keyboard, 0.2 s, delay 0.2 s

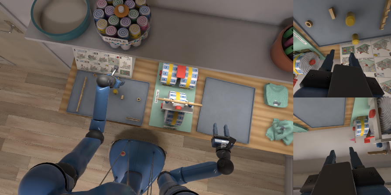R 405 1010 63, 17 50 85, -99 7 16, 46. L -181 1166 381, 26 91 32, -80 1 60, 48. Base. Camera 1312, 0 98 22, 100 0 0

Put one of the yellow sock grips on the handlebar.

L> a12 f23 w8 k1 q2
